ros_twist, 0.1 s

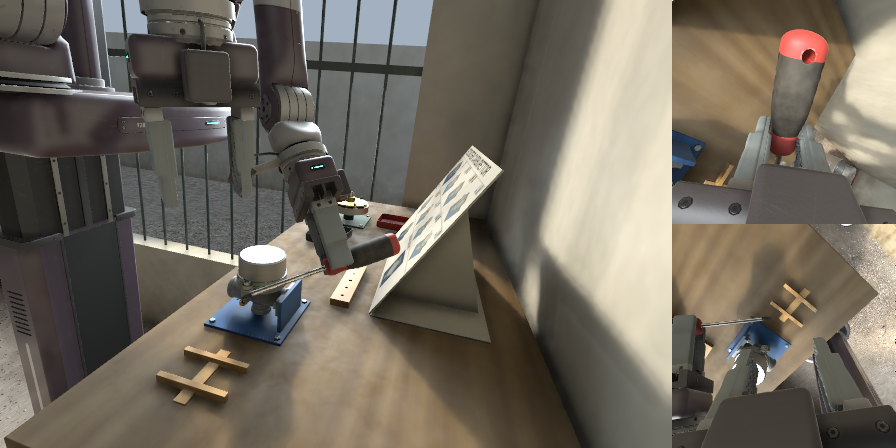R 357 -237 243, 3 7 -100, -66 -75 -7, 56. L 463 -129 143, 51 -39 -77, 39 -69 61, 27. Base. Camera 557 -514 325, -24 92 -32, 96 28 9

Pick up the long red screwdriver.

right_twist: {linear: {x: 0.073, y: 0.117, z: 0.079}, angular: {x: 0.15, y: 0.10, z: -0.77}}
right_gripper: {position: 0.056}
left_twist: {linear: {x: -0.004, y: 0.002, z: 0.205}, angular: {x: 0.02, y: -1.15, z: -1.38}}
left_gripper: {position: 0.000}
cmd_vel: {linear: {x: 0.000, y: 0.000}, angular: {z: 0.00}}
